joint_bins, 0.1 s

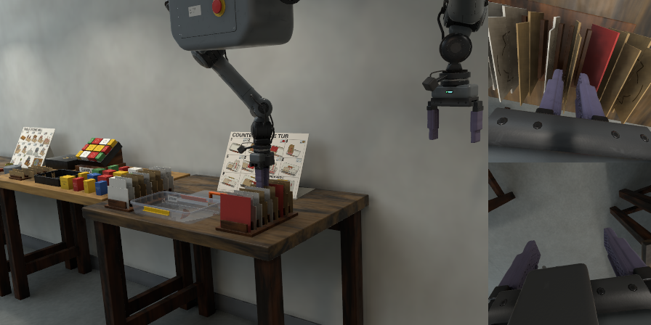R joints -29 85 8 122 -74 -14 118, 292 -448 1190, 0 0 -100, 0 -100 0, 94. L joints 59 42 -115 71 -43 -6 40, 402 349 938, -7 -1 -100, 98 16 -7, 22. Torso joints 748. Base. Camera -917 -1040 1398, 65 73 -19, 74 -67 -6

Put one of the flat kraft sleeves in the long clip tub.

128 128 129 128 127 128 128 255 128 128 128 128 128 128 128 59 128 128 128 128
